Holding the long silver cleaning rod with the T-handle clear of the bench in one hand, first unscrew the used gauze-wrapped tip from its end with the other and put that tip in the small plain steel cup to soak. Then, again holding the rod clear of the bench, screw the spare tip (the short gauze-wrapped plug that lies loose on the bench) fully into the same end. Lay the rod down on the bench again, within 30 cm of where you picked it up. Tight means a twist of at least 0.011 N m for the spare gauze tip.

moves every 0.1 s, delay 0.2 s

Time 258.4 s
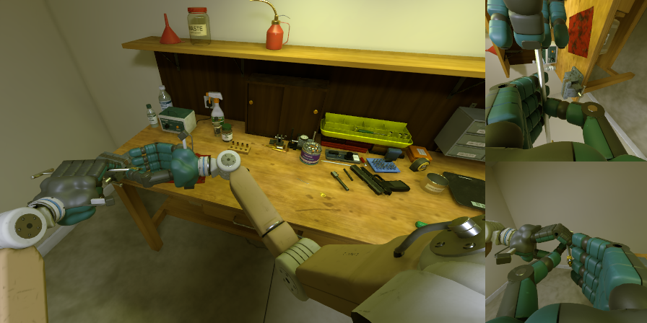C540 R425601358400500495495510599021t500475680i543522683m514522683r486522683l457522683e536620294 L395611356495545589502589455000t500475652i543455685m514455685r486455685l457455685e422623229

R501500500552500504500
R501500500552500503500
R501499500552500503500
R501499500552500504500
R501499501552500504500
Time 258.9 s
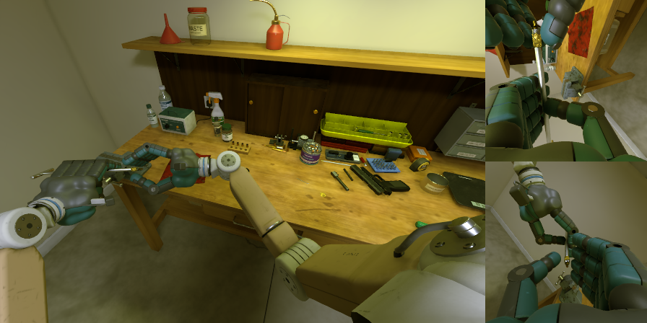C540 R424601360400500494496428570021t500475680i543522683m514522683r486522683l457522683e535619296 L394610358495545589503589455000t500475652i543455685m514455685r486455685l457455685e422622230

R501499501552500503500
R501498501552500503500
R501498501552500504500
R500498501552500504500
R500497501552500503500
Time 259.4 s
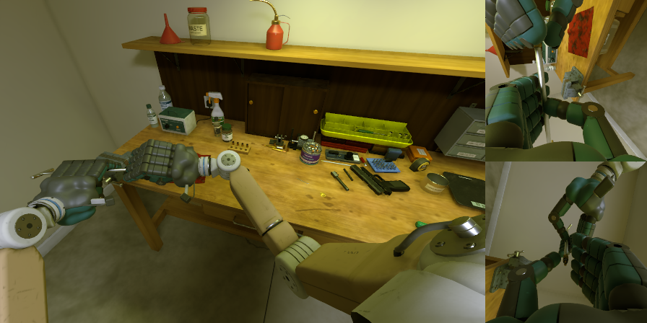C540 R424603360400500494502406467021t500475680i543522683m514522683r486522683l457522683e536619295 L395611356495545589502589455000t500475652i543455685m514455685r486455685l457455685e422623229

R501496501551501503500
R501496501552501504500
R501497500548500503500
R501497500530500502500
hold
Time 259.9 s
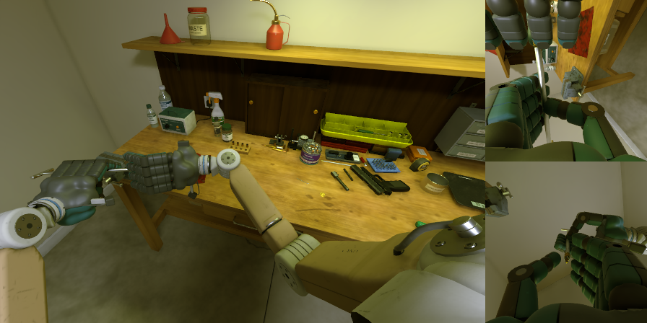C540 R424602361400500495505477403021t500475680i543522683m514522683r486522683l457522683e536619296 L395611356495545589502589455000t500475652i543455685m514455685r486455685l457455685e422623229

hold
R501498498
hold
R501499499
R501500499
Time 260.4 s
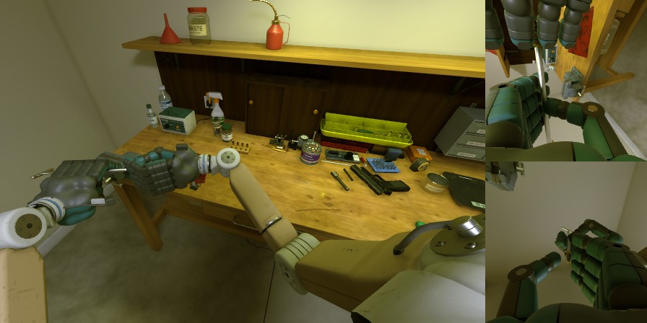C540 R424602361400500495505503400021t500475680i543522683m514522683r486522683l457522683e536618297 L395611356495545589502589455000t500475652i543455685m514455685r486455685l457455685e422623229

hold
hold
hold
Rt500512499i500494501m500494501r500494501l500494501
hold
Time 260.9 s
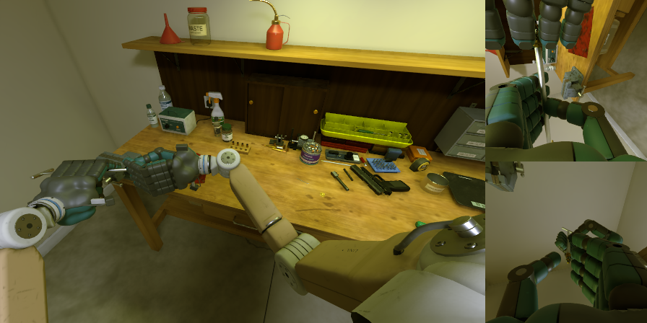C540 R424602361400500495505503400021t500475680i543522683m514522683r486522683l457522683e536618297 L395611356495545589502589455000t500475652i543455685m514455685r486455685l457455685e422623229

Ri500493501m500493501r500493501l500493501
Ri500493499m500493499r500493499l500493499
Ri500495499m500495499r500495499l500495499
Rt500503500i500493498m500493498r500493498l500493498
Rt500505500i500492498m500492498r500492498l500492498
